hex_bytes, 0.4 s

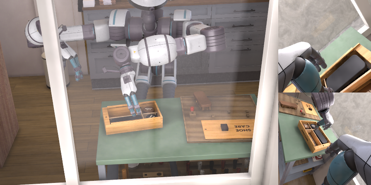R -368 796 1731, 1 100 0, 72 0 -69, 119, tips 21 -14 152, 30 130 154, 6 130 155. L -57 907 1547, 24 97 -6, -14 9 99, 60, tips 22 -18 153, 30 -98 155, 6 -98 154. Camera 1002, -2 47 88, 100 4 0

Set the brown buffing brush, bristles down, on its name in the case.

8008028008008007FF00080080080080080080080080080051789F80784587BB0A6A98008467FF8017BD8017FF7C1801
